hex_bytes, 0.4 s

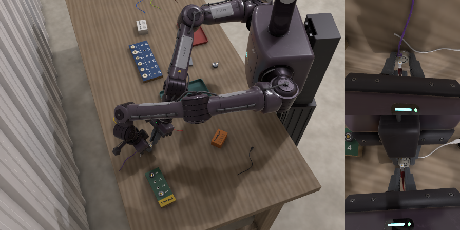R -138 1340 790, -38 88 -29, -60 1 80, 9. L -167 1361 774, 31 93 20, -53 0 85, 28. Base. Camera 1380, -4 82 56, 100 4 0

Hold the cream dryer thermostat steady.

81E8168428097F780DFFF7F080981B800800800FF5800800800
